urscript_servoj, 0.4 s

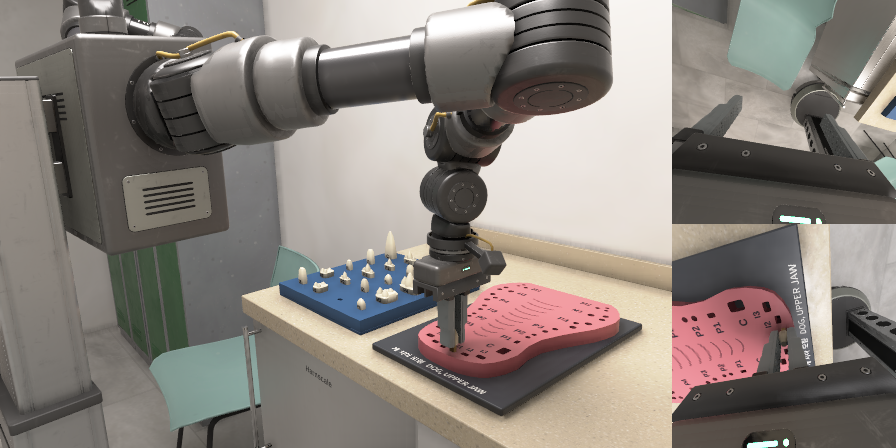R joints 108 68 -130 132 -68 -10 64, 341 -414 59, 0 0 -100, -100 6 0, 11. L joints -23 130 19 118 -63 27 140, 414 457 268, 0 0 -100, 0 -100 0, 110. Torso joints 812. Base. Camera -233 -853 400, 62 75 -23, 76 -65 -5
servoj([1.8785, 1.1785, -2.2620, 2.3123, -1.1891, -0.1801, 1.1226]) # right
rq_move(229) # right
servoj([-0.3969, 2.2725, 0.3311, 2.0628, -1.1017, 0.4776, 2.4367]) # left
rq_move(0) # left
set_torso([0.812])
set_base([0.000, 0.000, 0.0000])

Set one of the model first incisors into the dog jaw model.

servoj([1.8005, 1.1822, -2.2111, 2.2911, -1.1875, -0.2091, 1.1049]) # right
rq_move(254) # right
set_base([0.000, 0.000, 0.0003])
